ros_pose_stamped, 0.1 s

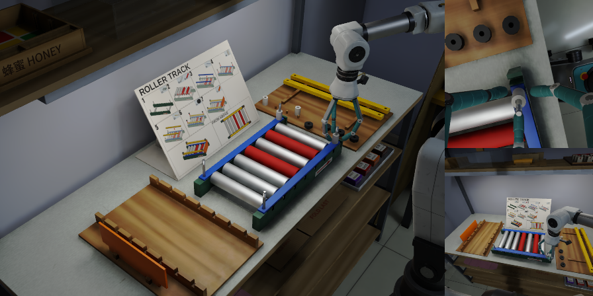R 418 -241 906, 1 2 -100, -70 71 1, 37, tips 0 -25 200, 22 12 199, -22 12 200. Base. Camera -110 938 1815, 51 -61 -61, -77 -64 -1
pose: {position: {x: 0.4181, y: -0.2407, z: 0.9064}, orientation: {x: -0.378, y: 0.926, z: 0.009, w: 0.009}}
gripper: {position: 0.0372}
thumb: {thumb_x: 0.0000, thumb_y: -0.0248, thumb_z: 0.1995}
index: {index_x: 0.0218, index_y: 0.0124, index_z: 0.1993}
middle: {middle_x: -0.0217, middle_y: 0.0124, middle_z: 0.1997}
base: {forward: 0.0000, left: 0.0000, turn_left: 0.000}

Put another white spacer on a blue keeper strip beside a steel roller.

pose: {position: {x: 0.4192, y: -0.2412, z: 0.9332}, orientation: {x: -0.378, y: 0.926, z: 0.009, w: 0.009}}
gripper: {position: 0.0371}
thumb: {thumb_x: 0.0000, thumb_y: -0.0246, thumb_z: 0.1992}
index: {index_x: 0.0214, index_y: 0.0125, index_z: 0.1993}
middle: {middle_x: -0.0216, middle_y: 0.0128, middle_z: 0.1996}
base: {forward: 0.0001, left: -0.0001, turn_left: 0.000}
